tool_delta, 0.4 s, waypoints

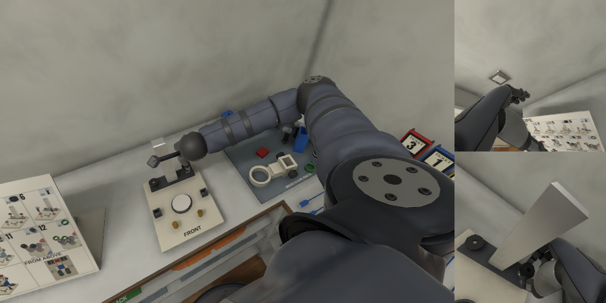R -143 577 417, -1 100 -1, -44 0 90, 14, tips 15 26 124, 15 66 126, 6 45 62, -10 42 56, -22 42 51. L -475 201 176, 0 100 0, 65 0 -76, 96, tips 15 12 123, 21 -106 124, 4 -106 125, -13 -107 122, -28 -104 102. Base. Head -40 50. Camera 644, 0 77 64, 100 0 0

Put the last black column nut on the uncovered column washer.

R499499503499499499486t502519494i503482495m500500500r500499501l501499501 L499500500 B500500500 E500499
